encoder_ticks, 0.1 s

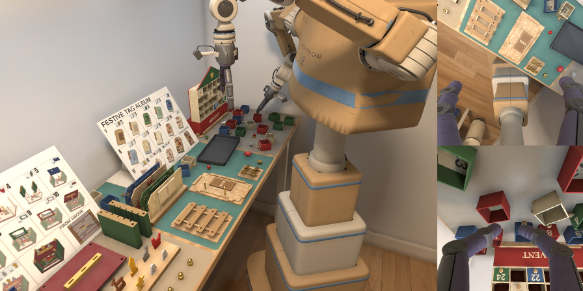R joints -44 92 -66 116 55 -34 12, 88 -571 80, 40 -30 -86, 60 80 0, 22, tips 0 -20 146, 0 19 147. L joints 123 -13 -101 75 -80 35 -91, 347 -11 380, 0 0 -100, 0 -100 0, 126, tips 0 75 146, 0 -74 147. Torso joints 625. Base. Camera 473 807 679, -10 -86 -49, -99 14 -5
1545,3092,1297,3373,2673,1658,2190,22,0,-20,146,0,19,147,3447,1898,903,2906,1134,2450,1009,126,0,75,146,0,-74,147,625,0,0,2048

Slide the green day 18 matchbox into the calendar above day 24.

1514,3006,1265,3408,2782,1653,2051,22,0,-20,146,0,20,147,3447,1897,903,2905,1134,2450,1009,126,0,75,146,0,-74,147,625,0,0,2048
